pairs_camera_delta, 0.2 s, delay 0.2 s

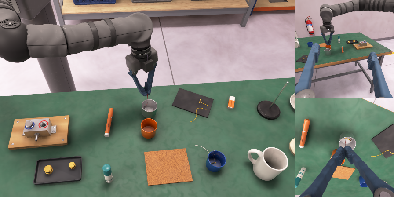R -9 -27 929, 7 73 68, 82 -43 37, 0. L -95 -474 1075, -14 82 -55, -98 -3 22, 124. Camera 1657, 3 -61 -79

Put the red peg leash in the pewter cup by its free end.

R: position x=+3 y=+12 z=+15 rotation rx=+0.0 ry=+0.1 rz=-0.1 grip=+1 | L: position x=+0 y=+0 z=+0
